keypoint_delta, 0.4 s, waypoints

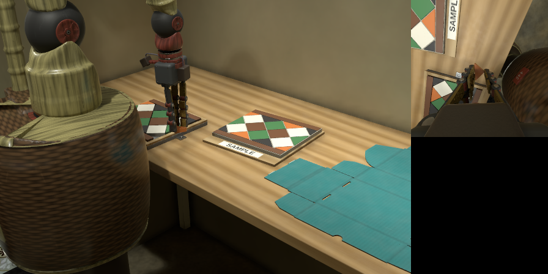R -109 617 1384, 1 100 -1, -46 0 -89, 24. Base. Camera 709, -2 43 90, 100 5 0

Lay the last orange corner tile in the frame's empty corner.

R440514560484500498510500509 B500500500
